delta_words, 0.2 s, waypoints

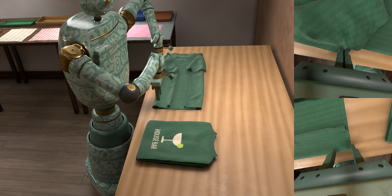R -25 920 1383, 0 100 1, -16 1 -99, 46. L -11 977 1799, -1 100 -1, -16 -1 -99, 3. Base. Camera 993, -5 56 83, 100 10 0

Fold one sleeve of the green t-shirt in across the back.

R right 0 tipaway 0 L right 3 up 8 tipleft 1 close 2 B500500500
